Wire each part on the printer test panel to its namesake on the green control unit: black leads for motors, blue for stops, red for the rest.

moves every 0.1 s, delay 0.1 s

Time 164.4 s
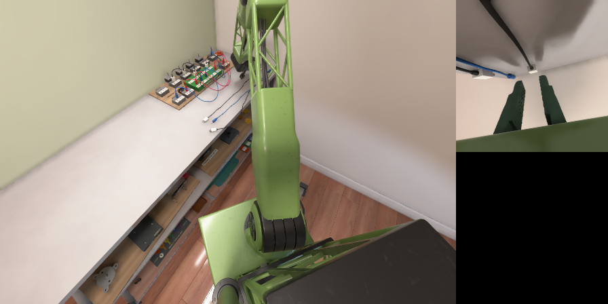C555 R550649524553553567421501561026e522523412 E480555

hold
R500500500
hold
hold
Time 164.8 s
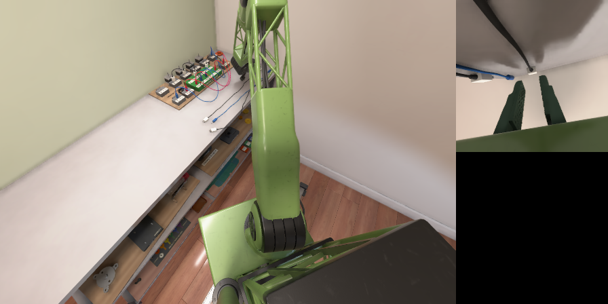C555 R550650524552550569420500560026e523525413 E480555

R505502508
R511504515500501499500
R514506518
R512504517
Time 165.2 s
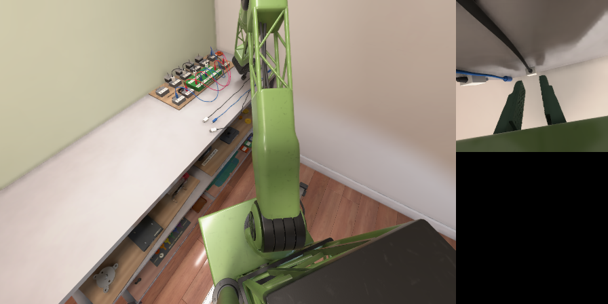C555 R553651528553550569420501561026e524527414 E480555

R509508512
R506511507
R502509504
R501507501
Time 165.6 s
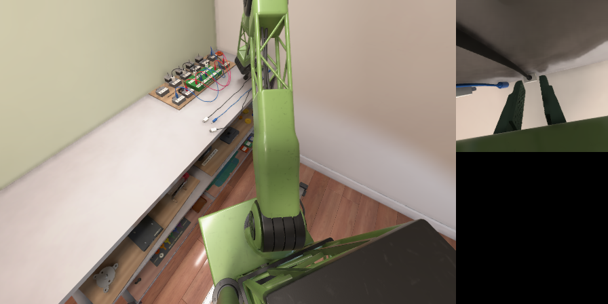C555 R556655533553550569420501561026e527532418 E480555

hold
R500501500
hold
R500501500500500500474
hold
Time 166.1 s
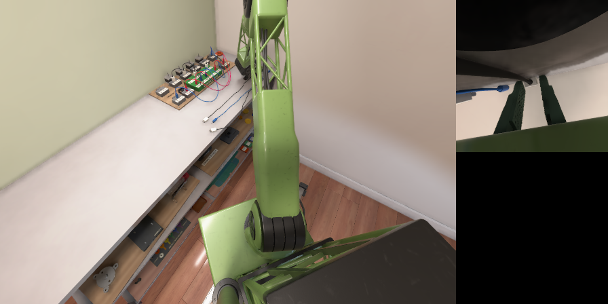C555 R556656533553550569420501561026e527533419 E480555

hold
hold
hold
hold
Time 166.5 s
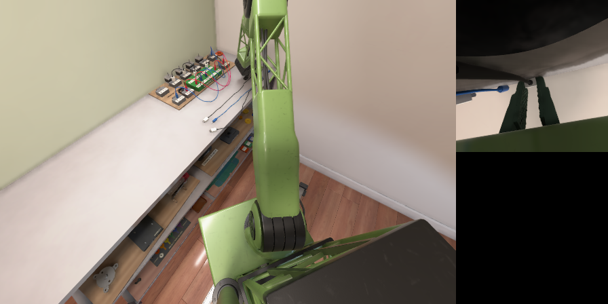C555 R556656533553550569420501561017e527533419 E480555

R500495500498503501500
R500486499495506504500
R500479498493509506500
R499476499493510507500
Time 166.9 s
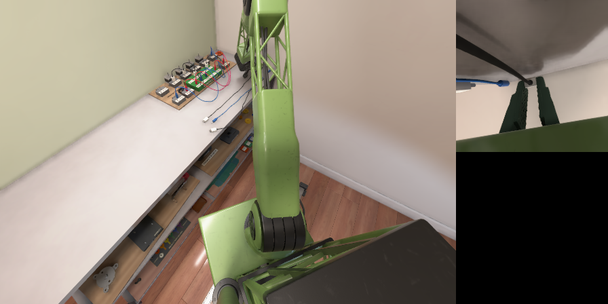C555 R556652533555555563424501565017e526531418 E480555

R497475499493510507500
R494474499493510507500
R490475500493510508500
R485476501493510508500
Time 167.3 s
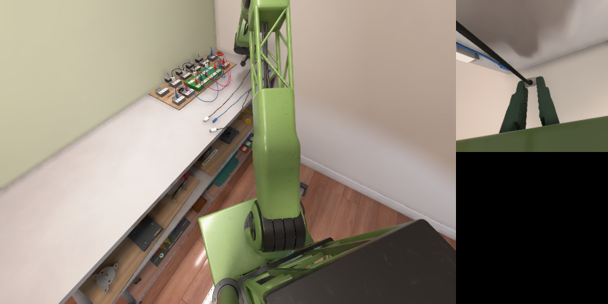C555 R554641533557567548435501576017e525526414 E480555

R477477502493511509500
R468481504493513511500
R462486504493514512500
R461489504493514513500
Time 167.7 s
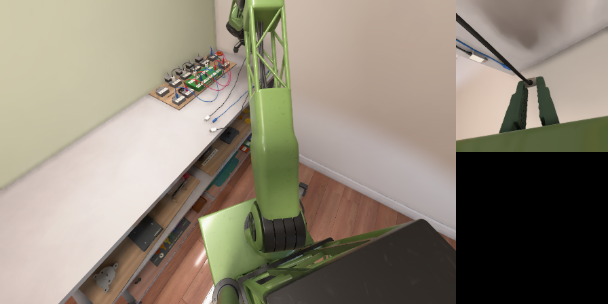C555 R543632534553579531450500586017e521526413 E480555

R459493504494513513500
R458496505495513513500
R458497505495513513500
R459499505496513513500
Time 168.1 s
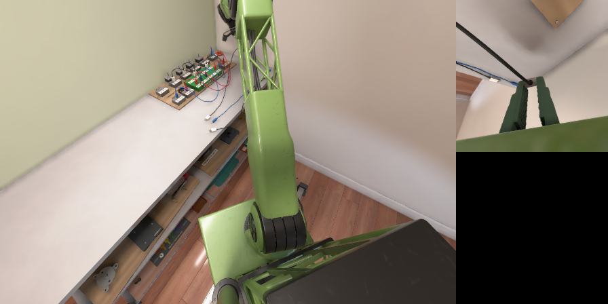C555 R524628536541590514468500595017e515533418 E480555

R459499506497514514500
R458500506497514514500
R458501506498513514500
R458501506499513514500
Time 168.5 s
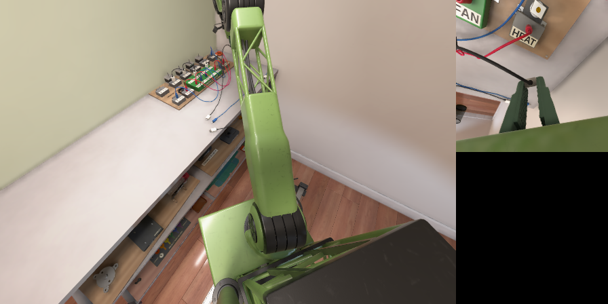C555 R506628538523597502488500599017e510544424 E480555

R459501506500514514500
R459503507500514514500
R458503507501514514500
R458504508502514514500
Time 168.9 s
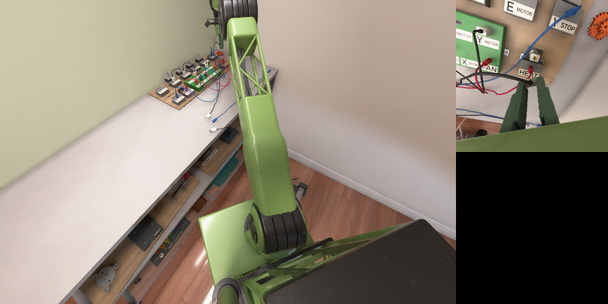C555 R487628541502600500509500600017e507552428 E480555

R458504508503513514500
R459506507504513514500
R460510507504514514500
R463514508505514514500
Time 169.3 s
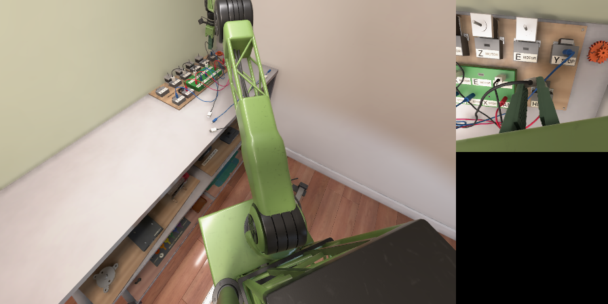C555 R468630544482598505528500596017e503554429 E480555

R470520507506514514500
R479523505506514513500
R488522503506513512500
R496521502506512510500
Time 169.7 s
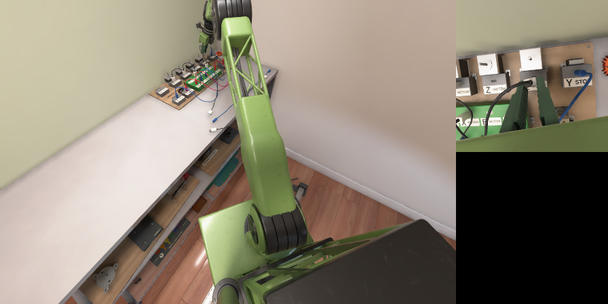C555 R456639547465592518547500588017e502551427 E480555

R501514501505509507500
R501508500503505504500
R501504500
hold
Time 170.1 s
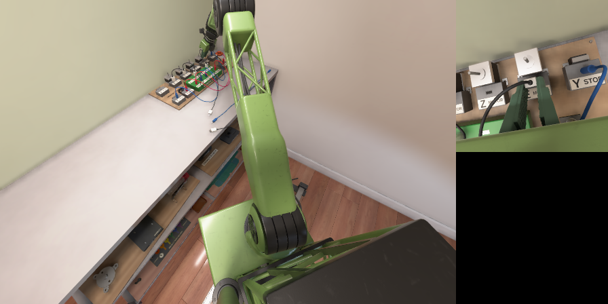C555 R455644547459587528557500582017e503547425 E480555

hold
hold
R500502499500500501500
R499505499
R499506500500500501500
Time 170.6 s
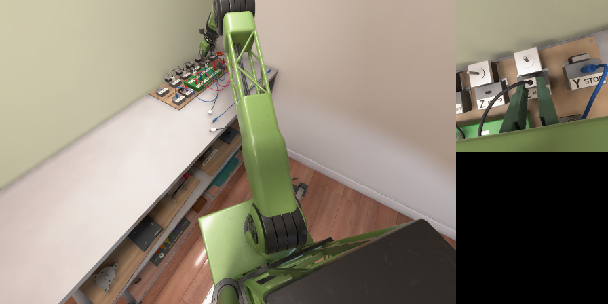C555 R456645547459587528557500582017e504547425 E480555

R499507500
R500509500
R499513500
R499514500500500499500
